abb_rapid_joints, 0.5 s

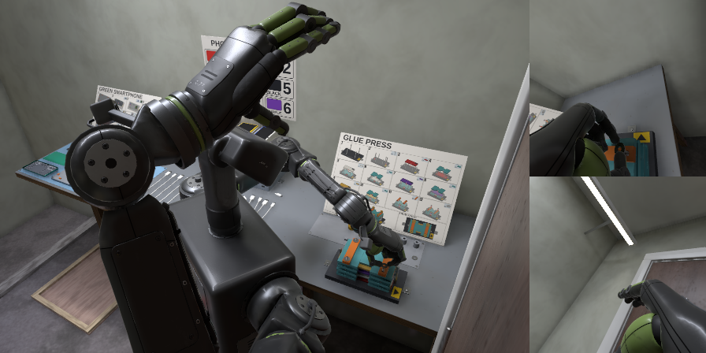R joints 52 140 51 91 -55 73 -140, 55 -201 770, 91 15 -39, 39 4 92, 96, tips 15 -12 123, 21 106 124, 4 106 125, -13 107 122, -28 104 102. L joints 88 20 -94 111 52 -70 69, 445 -47 113, 0 0 -100, -87 49 0, 4, tips 18 -32 107, 18 -59 108, 7 -43 69, -10 -41 61, -21 -40 56. Torso joints 445. Base. Camera -173 -555 920, 38 74 -55, 87 -49 -4
T_ROB_R: MoveAbsJ [51.6,139.6,51.2,91.3,-55.2,73.5,-139.7], vmax, fine, tool0;
T_ROB_R: g_MoveTo 96.0;
T_ROB_R: Set_thumb [15.0,-12.0,123.1];
T_ROB_R: Set_index [21.1,105.7,124.2];
T_ROB_R: Set_middle [4.0,106.3,125.3];
T_ROB_R: Set_ring [-12.5,106.7,121.6];
T_ROB_R: Set_little [-28.1,104.4,102.2];
T_ROB_L: MoveAbsJ [87.5,20.3,-94.1,110.7,51.7,-70.3,68.9], vmax, fine, tool0;
T_ROB_L: g_MoveTo 4.1;
T_ROB_L: Set_thumb [17.8,-32.1,106.9];
T_ROB_L: Set_index [18.5,-59.0,108.1];
T_ROB_L: Set_middle [6.6,-43.3,68.9];
T_ROB_L: Set_ring [-9.9,-40.9,61.4];
T_ROB_L: Set_little [-21.4,-40.2,55.5];
Set_torso [444.5];
Set_base [0.0,0.0,0.0];

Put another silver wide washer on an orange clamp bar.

T_ROB_R: MoveAbsJ [51.4,139.7,51.2,90.9,-55.1,73.5,-139.9], vmax, fine, tool0;
T_ROB_R: Set_thumb [14.9,-12.0,123.1];
T_ROB_L: MoveAbsJ [87.0,20.3,-95.1,110.5,50.8,-69.2,69.2], vmax, fine, tool0;
T_ROB_L: g_MoveTo 0.0;
T_ROB_L: Set_thumb [17.5,-34.7,105.1];
T_ROB_L: Set_index [19.1,-54.9,106.2];
T_ROB_L: Set_middle [6.5,-43.3,68.8];
T_ROB_L: Set_ring [-10.0,-41.1,61.8];
T_ROB_L: Set_little [-21.1,-40.3,55.6];
Set_torso [442.9];
